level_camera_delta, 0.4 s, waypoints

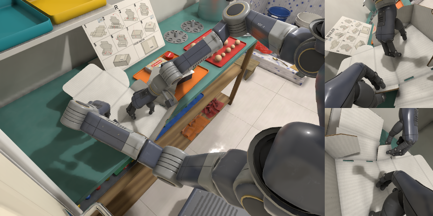R -74 706 563, -4 100 9, -97 -1 -24, 57, tips 13 10 124, 24 81 125, 6 82 125, -10 41 65, -22 39 59. L -217 661 483, -15 98 8, -24 4 -97, 8, tips 15 -33 125, 24 -53 126, 6 -59 125, -10 -40 66, -22 -39 60. Base. Camera 1544, 1 76 65, 100 -2 0

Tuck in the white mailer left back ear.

R502510502499500502499t502502500i500501500m500499500r500500499l500500500 L499500501500500500492t502476491i498509496m499514494r500500497l501500497 B500500500
